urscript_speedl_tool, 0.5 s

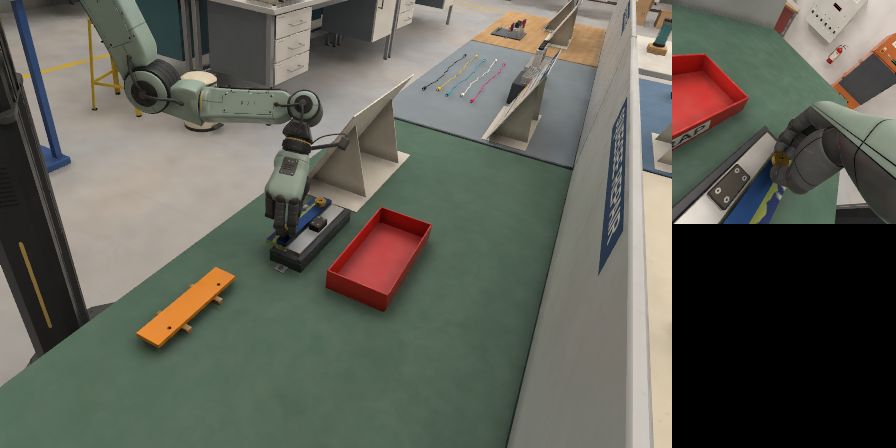R -41 638 887, -1 100 0, -25 0 -97, 20, tips 20 36 148, 31 75 150, 8 75 150, -13 49 78. Base. Camera 712, 6 57 82, 100 -10 0

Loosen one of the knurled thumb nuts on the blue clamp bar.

speedl(in_tool([0.001, -0.001, 0.001, 0.01, 0.00, -1.47]), a=5)
rq_move(245)
set_thumb([-0.002, -0.001, 0.001])
set_index([0.000, -0.002, -0.001])
set_middle([0.000, 0.000, 0.000])
set_ring([0.000, 0.002, -0.009])
set_base([0.000, 0.000, 0.000])
